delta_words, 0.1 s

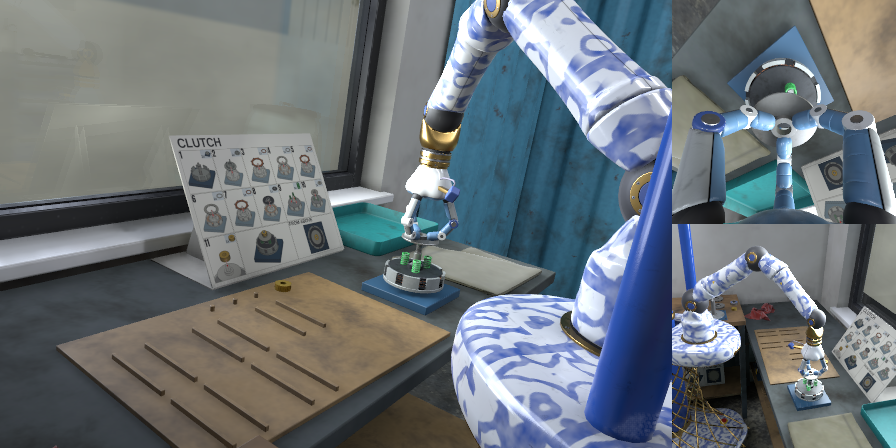R 210 303 1071, -1 100 1, -98 -1 21, 22, tips 0 -20 132, 17 9 132, -16 9 131. Base. Camera 426, 3 27 96, 99 -13 0

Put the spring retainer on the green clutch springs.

R right 2 down 1 away 1 tipaway 0 close 15t500510494i484493489m512491490
